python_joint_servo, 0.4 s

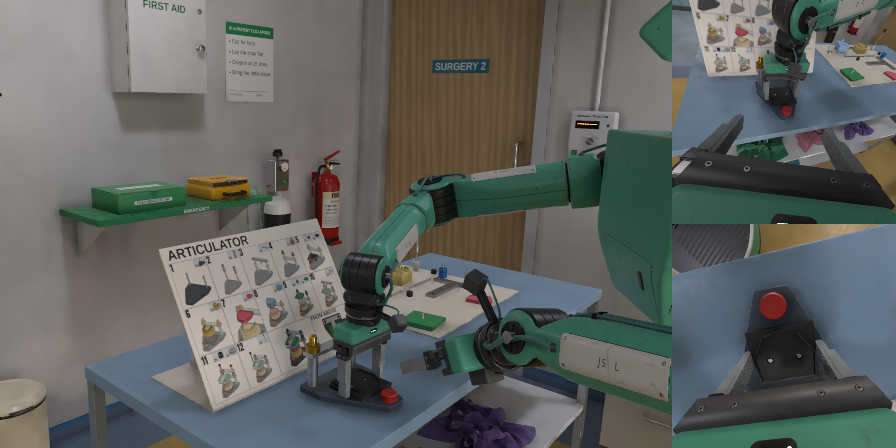R joints 79 12 -98 82 -99 78 107, 593 26 26, 0 0 -100, 58 82 0, 85. L joints 47 78 -70 136 59 -20 9, 466 193 156, 50 -71 -50, -82 -57 -1, 110. Torso joints 696. Base. Camera 538 1056 540, 10 -97 -21, -99 -11 3
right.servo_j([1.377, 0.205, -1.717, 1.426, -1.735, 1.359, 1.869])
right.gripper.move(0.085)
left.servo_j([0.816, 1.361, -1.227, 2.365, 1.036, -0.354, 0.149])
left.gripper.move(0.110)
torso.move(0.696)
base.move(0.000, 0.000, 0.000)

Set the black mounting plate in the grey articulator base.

right.gripper.move(0.098)
